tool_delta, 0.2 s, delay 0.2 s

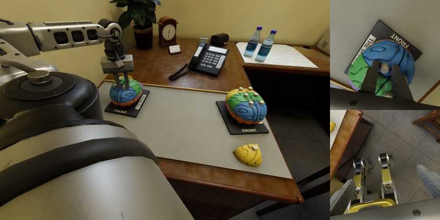R 307 130 -64, 0 100 0, 58 0 -81, 110. L -175 344 491, 0 100 0, -99 0 -15, 23. Base. Head 54 45. Camera 1233, 0 71 71, 100 0 0

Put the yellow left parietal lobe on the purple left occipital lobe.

R500500500 L531458456501500506499 B500500500
